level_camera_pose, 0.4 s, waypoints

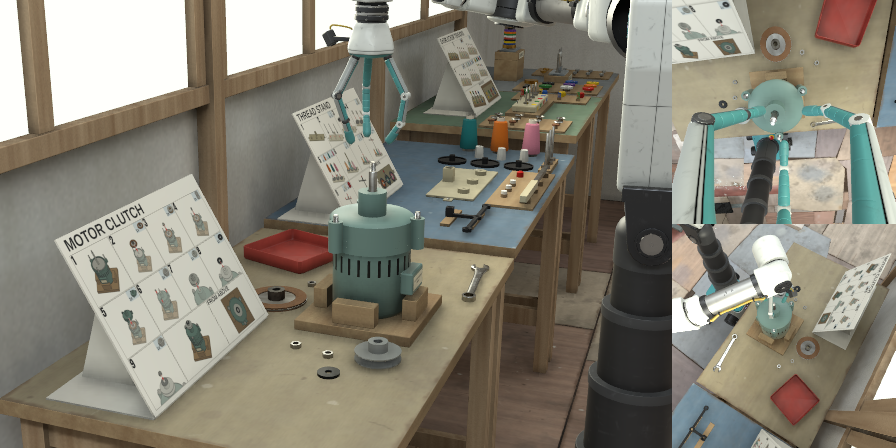R 62 354 1693, 0 100 1, 83 0 56, 64, tips 0 -38 199, 33 19 199, -33 19 199. Base. Camera 696, 0 29 96, 100 -1 0
R515589673500600501583500556064t500500500i500500500m500500500 B500500500

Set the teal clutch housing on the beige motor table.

R517596666500600500584500555064
